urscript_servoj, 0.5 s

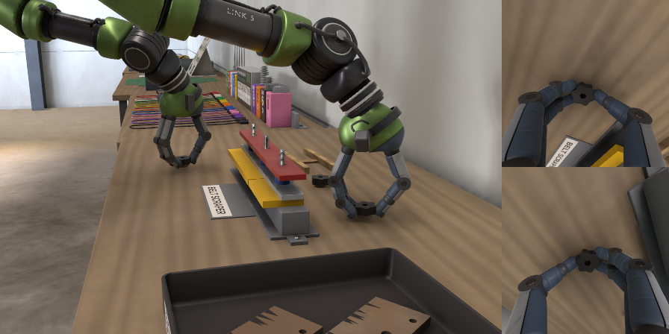R joints -9 17 57 -32 -43 -129, 604 -181 22, 0 0 -100, -90 43 0, 22, tips 0 -19 143, 12 21 146, -12 20 146. L joints -21 -22 98 -35 -52 -119, 354 172 25, 0 0 -100, 91 41 0, 23, tips 0 19 144, 12 -21 146, -12 -21 146. Torso joints 834. Base. Camera 307 -892 280, 16 95 -25, 98 -17 -1
servoj([-0.1509, 0.2930, 0.9958, -0.5498, -0.7581, -2.2437]) # right
rq_move(210) # right
set_thumb([0.000, -0.019, 0.143]) # right
set_index([0.012, 0.021, 0.146]) # right
set_middle([-0.012, 0.020, 0.146]) # right
servoj([-0.3581, -0.3776, 1.7186, -0.6151, -0.9040, -2.0789]) # left
rq_move(209) # left
set_thumb([0.000, 0.019, 0.144]) # left
set_index([0.012, -0.021, 0.146]) # left
set_middle([-0.012, -0.021, 0.146]) # left
set_torso([0.834])
set_base([0.000, 0.000, 0.0000])

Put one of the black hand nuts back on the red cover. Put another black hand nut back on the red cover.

servoj([-0.1553, 0.1902, 1.4427, -0.4070, -1.0485, -2.4772]) # right
rq_move(239) # right
set_thumb([0.000, 0.004, 0.133]) # right
set_index([0.012, 0.001, 0.139]) # right
set_middle([-0.012, 0.002, 0.139]) # right
servoj([-0.3791, -0.3877, 2.0405, -0.5290, -1.1826, -2.2428]) # left
rq_move(239) # left
set_thumb([0.000, -0.002, 0.134]) # left
set_index([0.012, -0.002, 0.138]) # left
set_middle([-0.012, -0.001, 0.138]) # left
